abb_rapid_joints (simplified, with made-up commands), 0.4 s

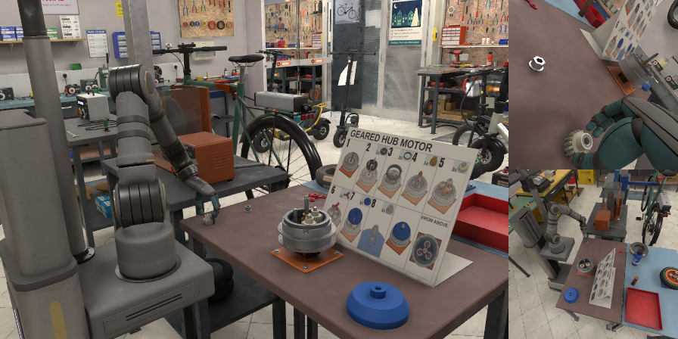R joints -70 17 -20 122 -29 65 137, 319 168 33, 0 0 -100, 34 -94 0, 32, tips 13 17 104, 18 61 105, 4 62 105. Torso joints 466. Base. Camera -260 -860 520, 57 77 -29, 80 -60 -4
MoveAbsJ [-69.8,16.7,-20.3,122.3,-28.5,64.7,137.2], v10, fine, tool0;
g_MoveTo 31.7;
Set_thumb [12.6,17.1,104.1];
Set_index [17.8,61.3,105.4];
Set_middle [3.7,61.6,105.1];
Set_torso [466.3];
Set_base [0.0,0.0,0.0];

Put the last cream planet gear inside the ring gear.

MoveAbsJ [-69.7,17.5,-20.2,122.4,-28.5,63.7,137.4], v10, fine, tool0;
g_MoveTo 18.8;
Set_thumb [12.6,25.6,104.1];
Set_index [17.8,52.7,105.4];
Set_middle [3.7,53.1,105.1];
Set_base [0.0,0.1,0.0];
